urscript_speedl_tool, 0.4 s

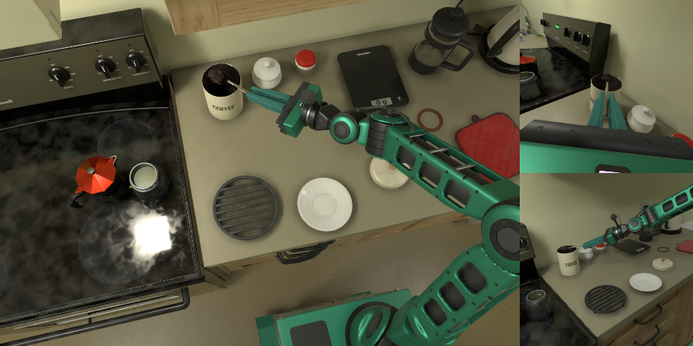R -14 872 508, -78 37 51, 54 0 84, 10. Camera 1023, 0 95 32, 100 0 0

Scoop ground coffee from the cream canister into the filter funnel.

speedl(in_tool([0.014, -0.021, -0.006, 0.05, 0.49, 0.01]), a=5)
rq_move(255)
